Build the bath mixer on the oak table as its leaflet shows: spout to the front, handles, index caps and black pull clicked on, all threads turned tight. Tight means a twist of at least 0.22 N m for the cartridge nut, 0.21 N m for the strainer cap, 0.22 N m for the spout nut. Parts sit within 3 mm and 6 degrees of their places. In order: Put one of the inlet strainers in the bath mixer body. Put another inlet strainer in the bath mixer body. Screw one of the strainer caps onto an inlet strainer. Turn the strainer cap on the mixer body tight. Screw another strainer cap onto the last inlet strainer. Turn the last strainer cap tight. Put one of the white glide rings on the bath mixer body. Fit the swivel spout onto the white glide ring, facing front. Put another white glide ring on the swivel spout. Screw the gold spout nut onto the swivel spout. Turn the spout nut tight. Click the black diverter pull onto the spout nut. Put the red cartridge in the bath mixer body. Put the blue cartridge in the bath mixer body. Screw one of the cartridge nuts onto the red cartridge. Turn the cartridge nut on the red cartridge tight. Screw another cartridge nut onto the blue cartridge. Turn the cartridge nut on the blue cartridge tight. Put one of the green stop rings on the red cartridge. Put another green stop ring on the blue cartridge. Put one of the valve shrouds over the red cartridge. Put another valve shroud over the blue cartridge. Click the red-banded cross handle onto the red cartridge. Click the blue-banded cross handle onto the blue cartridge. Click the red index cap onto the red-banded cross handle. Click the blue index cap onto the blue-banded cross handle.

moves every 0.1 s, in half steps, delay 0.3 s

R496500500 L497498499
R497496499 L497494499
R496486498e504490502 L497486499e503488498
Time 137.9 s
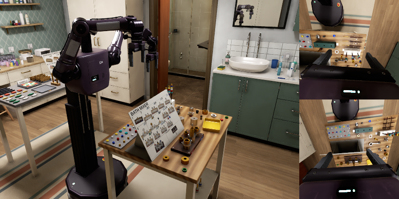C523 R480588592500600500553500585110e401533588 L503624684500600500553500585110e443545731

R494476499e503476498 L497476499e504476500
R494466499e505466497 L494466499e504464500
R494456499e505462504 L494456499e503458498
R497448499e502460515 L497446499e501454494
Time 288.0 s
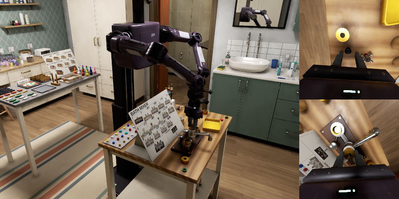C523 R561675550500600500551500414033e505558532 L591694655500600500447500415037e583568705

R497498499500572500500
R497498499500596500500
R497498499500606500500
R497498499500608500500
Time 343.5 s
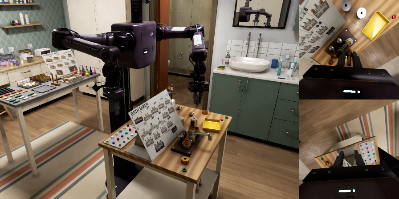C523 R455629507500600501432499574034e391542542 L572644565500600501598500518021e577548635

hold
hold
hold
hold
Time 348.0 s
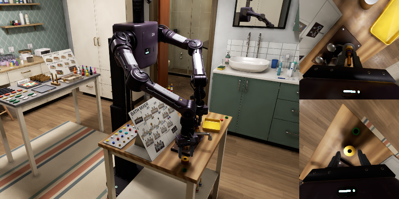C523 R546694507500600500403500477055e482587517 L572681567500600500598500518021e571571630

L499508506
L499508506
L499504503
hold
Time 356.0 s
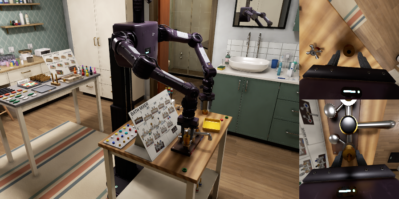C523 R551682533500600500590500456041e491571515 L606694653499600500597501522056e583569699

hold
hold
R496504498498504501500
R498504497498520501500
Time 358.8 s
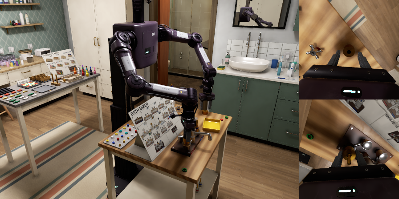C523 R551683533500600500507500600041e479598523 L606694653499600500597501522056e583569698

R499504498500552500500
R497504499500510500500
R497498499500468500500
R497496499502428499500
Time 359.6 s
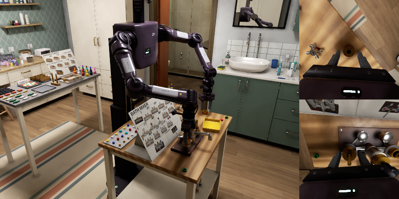C523 R551684533500600501521500598054e479599524 L606694653499600500597501522056e583569699

R498498501500386500500
R498500501500386500500
R498498501500386500500
R498498501500386500500
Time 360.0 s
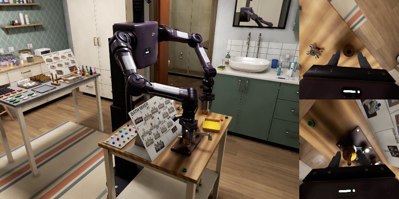C523 R551684533500600500438500578054e480594521 L606694653499600500597501522056e583569698

R497498499500386500500
R497498499500384500500
R497498499502386499500
R497498499502386499500
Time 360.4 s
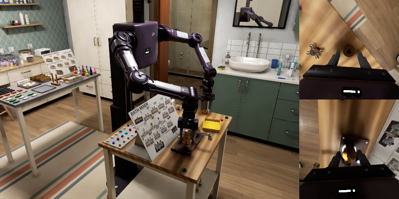C523 R551684533500600500400500502054e483590519 L606694653499600500597501522056e583569698

R497498499500386500500e519472493
R498500501499386498500
R498498501499386498500
R497498499500386500500
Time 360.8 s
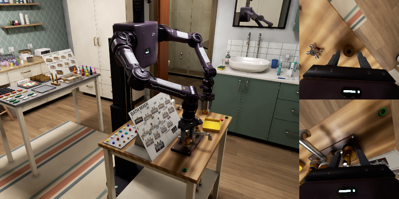C523 R551684532500600500435500424054e485584517 L605694653499600500597501522056e583569699

R498498501500386500500
R498498501500386500500
R497498499500386500500
R497500499500386500500
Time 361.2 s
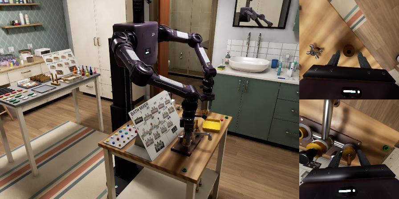C523 R551684533500600500518500402054e488579516 L606694653499600500597501522056e583569699

R496500500500390500482
R498498501500416500500
R498498501500446500500
R496498500500472500500
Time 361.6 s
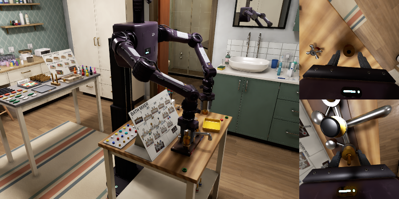C523 R551684533500600500586500450054e491574515 L606694653499600500597501522056e583569699

hold
hold
hold
R499498498500500500494
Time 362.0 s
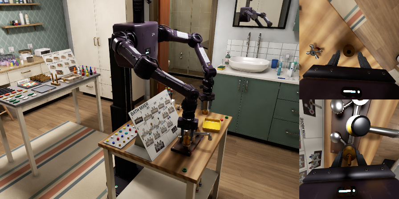C523 R551684533500600500597500474041e492572516 L606694653499600500597501522056e583569699

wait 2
R499498498500520500500
R499498498500544500500
R499498498500576500500
R499498498500602500500
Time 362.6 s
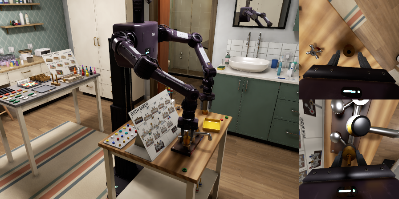C523 R551684533500600500596500472041e492572516 L606694653499600500597501522056e583569699

R499498498500614500500
R497498499500616500500
R497498499500616500500
R497498499500616500500
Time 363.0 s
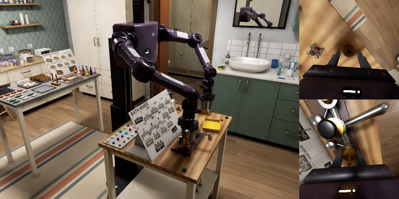C523 R551684533500600500552500415041e489577516 L606694653499600500597501522056e583569699

R497498499500614500500e494518506
R497498499500614500500
R497498499500614500500
R497498499500616500500
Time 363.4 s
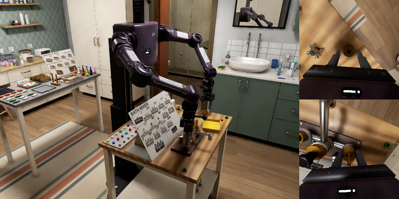C523 R551684533500600500467500406041e486582516 L606694653499600500597501522056e583569699

R497498499500614500500
R498498501500614500500
R498498501500614500500
R498498501500614500500
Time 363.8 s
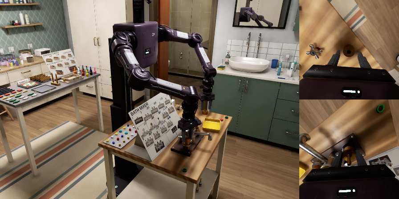C523 R551684533500600500410500456041e484586517 L606694653499600500597501522056e583569699

R498498501500616500500
R498498501500614500500
R500498500500614500500
R500498500500614500500
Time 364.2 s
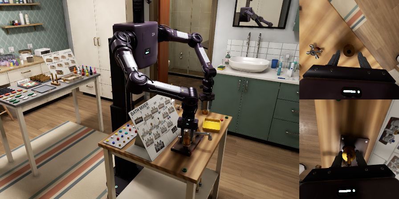C523 R551684533500600500414500551041e481593520 L606694653499600500597501522056e583569699

R500498500500614500500
R500498500500616500500
R500498500500614500500e503512512
R499498498500608500513
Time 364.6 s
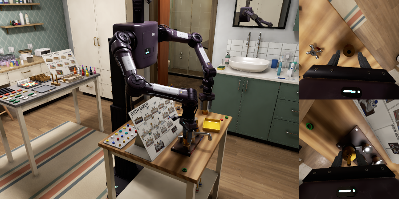C523 R551684533500600500484500599041e479598523 L605694653499600500597501522056e583569699

R499498498500584500500
R499498498500554500500
R499498498500510500500
R497500502500466500500
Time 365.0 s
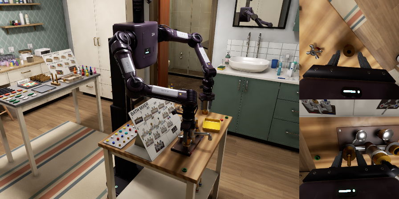C523 R551684533500600500558500581043e478601526 L606694653499600500597501522056e583569698

R497498502500426500500
R497498502500398500500
R497498499500388500500
R497498499500386500500
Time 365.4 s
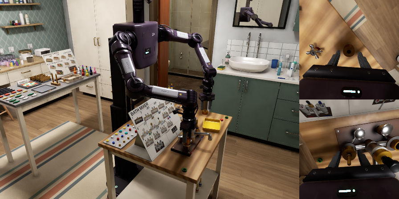C523 R551684533500600500541500591054e479600525 L606694653499600500597501522056e583569699

R497498499502386499500
R497498499500386500500
R497498499500386500500
R498498501500384500500
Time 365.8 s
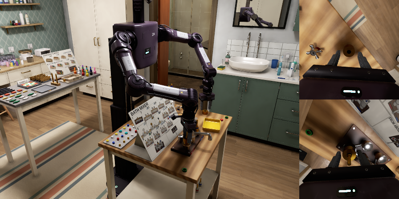C523 R551684533500600500456500590054e480596522 L606694653499600500597501522056e583569699

R498498501500386500500
R498498501500386500500
R496498500502386499500
R496500500502386499500e515472490
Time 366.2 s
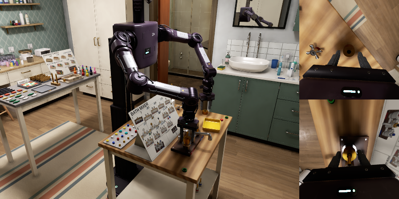C523 R551684533500600500403500524054e482591520 L606694653499600500597501522056e583569699

R497498499499386498500
R497498499499386498500
R498498501500386500500
R498498501500386500500
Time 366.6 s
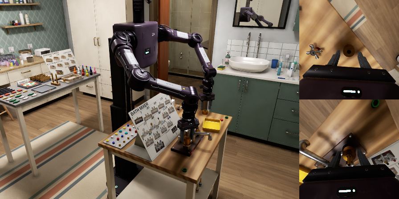C523 R551684532500600500420500440054e484586517 L606694653499600500597501522056e583569699

R498498501500386500500
R497498499500386500500
R497498499500386500500
R497498499502386499500
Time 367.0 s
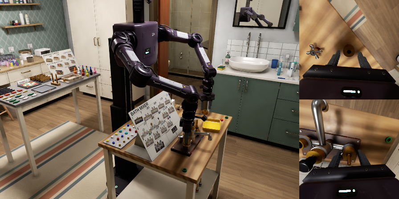C523 R551684533500600500495500400054e487581516 L606694653499600500597501522056e583569699

R498498501502384499500
R498498501500390500482
R498498501500416500500
R497500499500446500500
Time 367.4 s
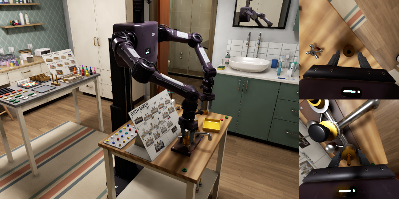C523 R551684533500600500574500433054e490575516 L606694653499600500597501522056e583569699

R494500499500472500500
hold
hold
hold
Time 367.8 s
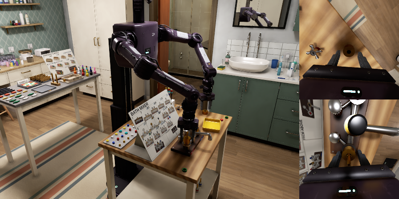C523 R551684533500600500596500473042e492572516 L606694653499600500597501522056e583569699

R499498498500500500494
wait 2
R499498498500520500500
R499498498500544500500
R499498498500576500500
R499498498500602500500
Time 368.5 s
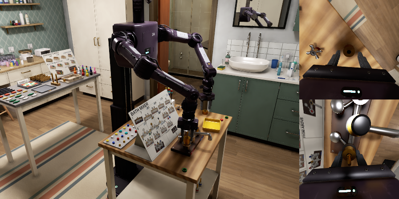C523 R551684533500600500596500472041e492572516 L606694653499600500597501522056e583569699

R499498498500612500500
R499498498500616500500
R499498498500616500500
R499498498500618500500
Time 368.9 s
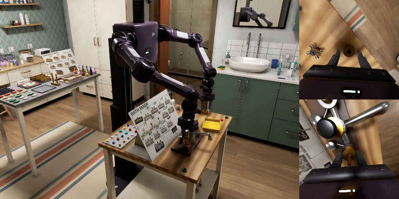C523 R551685533500600500552500415041e489577516 L606694653499600500597501522056e583569699

R499498498500618500500e495520508
R499498498500616500500
R499498498500616500500
R499498498500616500500 L497498499
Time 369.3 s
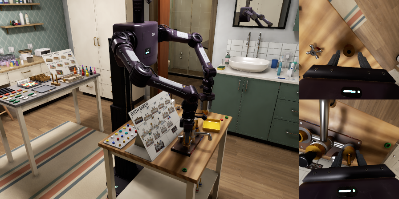C523 R551685533500600500467500406041e486583517 L606694653499600500597501522056e583569699

R499498498500616500500
R499498498500616500500
R499498498500616500500
R499498498500616500500
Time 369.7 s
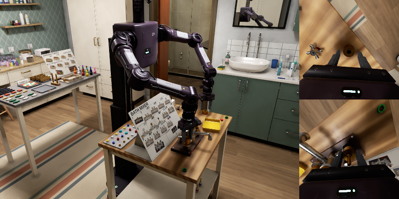C523 R551685533500600501411500455041e484587518 L606694653499600500597501522056e583569698

R499498498500616500500
R499498498500616500500
R499498498500616500500
R499498498500618500500e503516512
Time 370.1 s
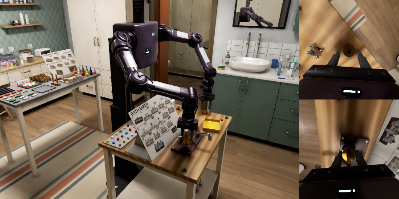C523 R551685533500600500413500550041e481593520 L606694653499600500597501522056e583569698

R499498498500618500500
R499498498500616500500
R497498499500614500500
R497498499500612500512
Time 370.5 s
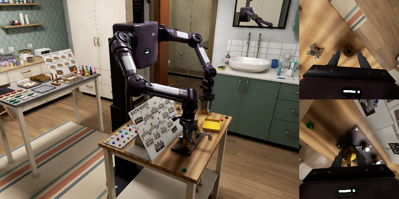C523 R551685533500600500484500599041e479597523 L606694653499600500597501522056e583569698

R497498499500586500500
R497498499500552500500
R497498499500510500500
R498498501500468500500
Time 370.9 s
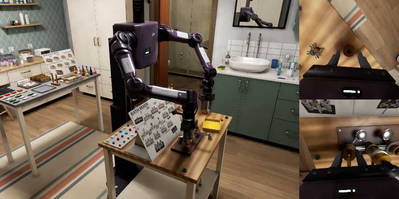C523 R551685533500600500558500581041e478602526 L606694653499600500597501522056e583569699

R498498501500426500500
R497498499500398500500
R497498499500388500500
R497498502502386499500
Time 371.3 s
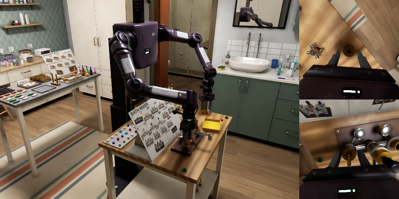C523 R551685533500600500541500591053e479601525 L606694653499600500597501522056e583569699

R498498501502384499500
R497500499500386500500
R497498499500386500500
R497498499500386500500e516472488
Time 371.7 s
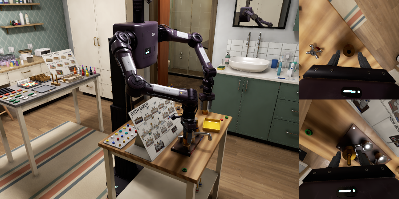C523 R551685533500600500456500590053e480596522 L606694653499600500597501522056e583569699

R497498499500386500500
R497498499499386498500
R497498502499386498500
R497498502500384500500
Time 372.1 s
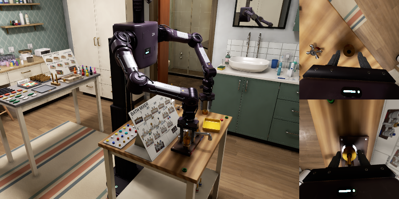C523 R551685532500600500403500523053e482591519 L606694653499600500597501522056e583569699

R497498499500386500500
R499498498500386500500
R497498499500386500500
R498498501502386499500
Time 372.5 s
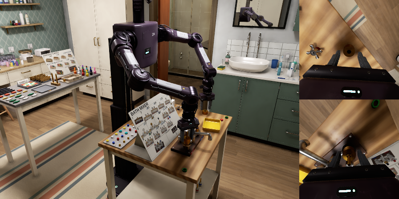C523 R551685533500600500420500440053e484586518 L605694653499600500597501522056e583569699

R496500500500386500500
R498498501500386500500
R498498501500386500500
R497498499500386500500e522470501
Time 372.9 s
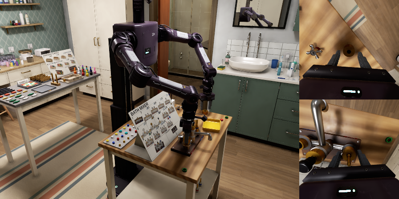C523 R551685532500600500495500400053e487581516 L606694653499600500597501522056e583569699

R497498499500386500500
R498498501502390499478
R497500502502416499500
R497498499500448500500
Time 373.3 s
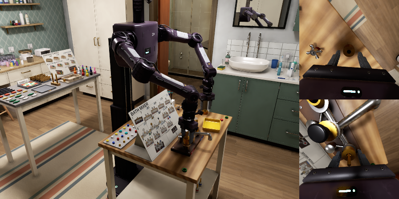C523 R551685532500600500574500433053e491575516 L606694653499600500597501522056e583569698

R497498499500492500500
R497498499500534500500
R497500499500572500500
R499500498500602500500
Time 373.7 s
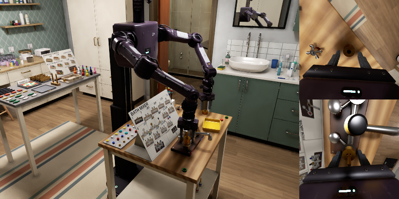C523 R551685533500600500594500467045e492572516 L606694653499600500597501522056e583569698

R499500498500614500500
R499500498500616500500
R499500498500616500500
R499500498500616500500
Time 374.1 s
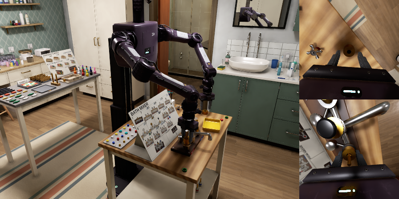C523 R551685533500600500552500415041e489577516 L605694653499600500597501522056e583569698

R499500498500616500500
R499500498500616500500
R499500498500616500500
R499500498500616500500
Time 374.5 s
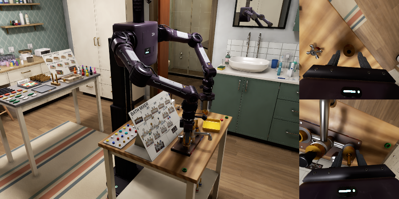C523 R551685533500600500468500405041e486583517 L605694653499600500597501522056e583569698

R499500498500618500500
R499500498500618500500e499518510
R499500498500616500500
R499500498500614500500
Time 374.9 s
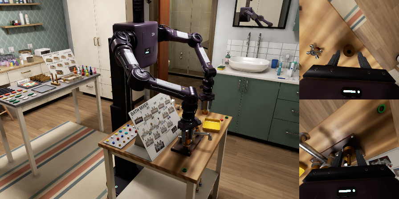C523 R551685533500600500406500465041e483588518 L605694653499600500597501522056e583569698

R499500498500616500500
R499500498500618500500
R499500498501616502500
R499500498501616502500
